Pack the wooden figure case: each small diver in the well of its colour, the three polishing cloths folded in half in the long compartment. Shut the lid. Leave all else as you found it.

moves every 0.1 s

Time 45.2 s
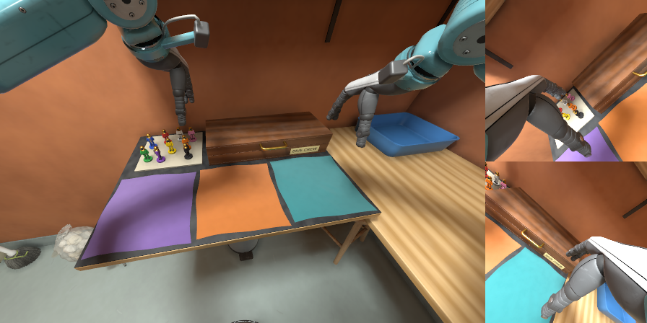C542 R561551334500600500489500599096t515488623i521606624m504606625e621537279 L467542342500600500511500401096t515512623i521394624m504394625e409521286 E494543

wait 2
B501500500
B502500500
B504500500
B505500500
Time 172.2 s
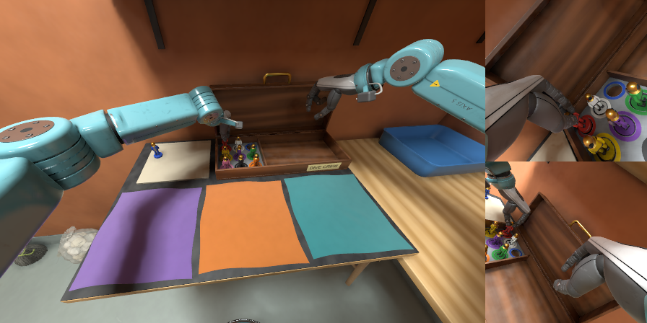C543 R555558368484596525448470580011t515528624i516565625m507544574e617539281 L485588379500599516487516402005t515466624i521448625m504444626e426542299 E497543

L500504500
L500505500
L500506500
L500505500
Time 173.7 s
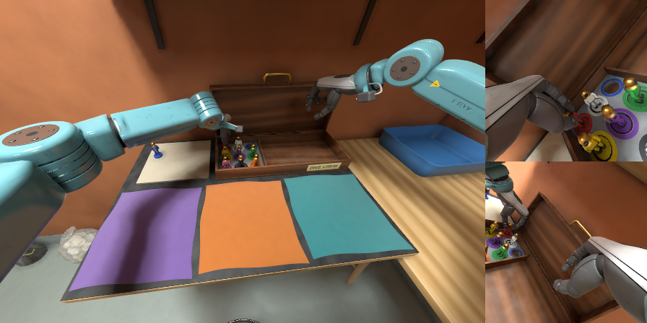C543 R555558368484596525448470580011t515528624i516565625m507544574e617539281 L485591379500599516487516402013t515470625i521444625m504439626e426544299 E497543

Lt500506500m500493499
Lt500502500
hold
hold
hold
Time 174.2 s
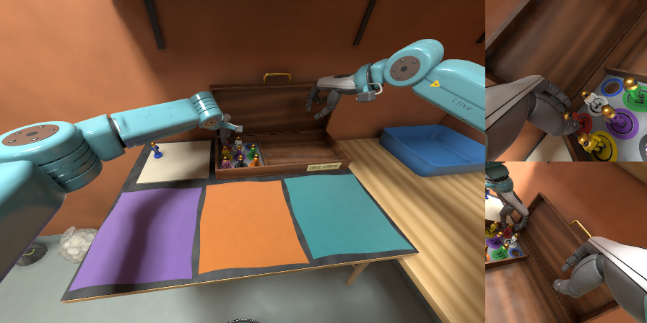C543 R555558368484596525448470580011t515528624i516565625m507544574e617539281 L485590379500599516487516402027t515475625i521433625m504432625e426544299 E497543

hold
L500493500
L500486499
L498476495498500500500
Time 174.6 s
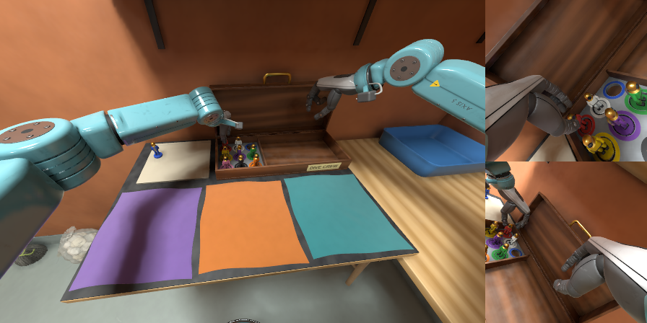C543 R555558368484596525448470580011t515528624i516565625m507544574e617539281 L485587378500599516487515402027t515475625i521433625m504432625e426542298 E497543

L494472489496500500500e490481497
L485477483495500499500
L476486481495500499500
L468494486
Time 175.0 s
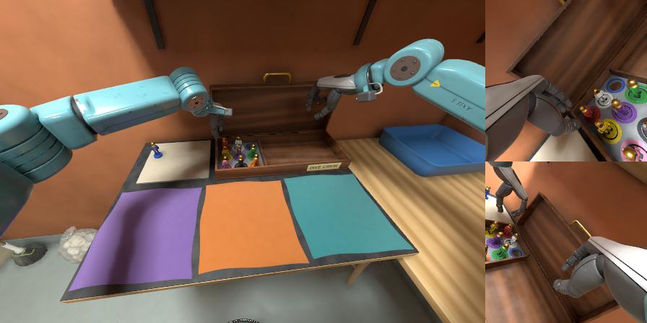C543 R555558368484596525448470580011t515528624i516565625m507544574e617539281 L477578372501600510487510401027t515475625i521433625m504432625e419536296 E497543

L463498492
L461500495
L460500497e472499487
L461500498e474498486
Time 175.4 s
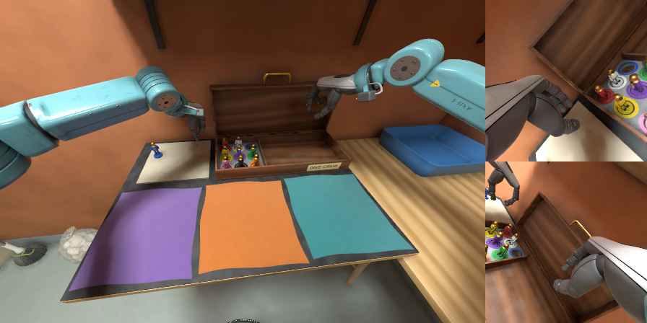C543 R555558368484596525448470580011t515528624i516565625m507544574e617539281 L461578370501600509487509401027t515475625i521433625m504432625e406537291 E497543

L461500499
L460501500
L460501501
L460501501
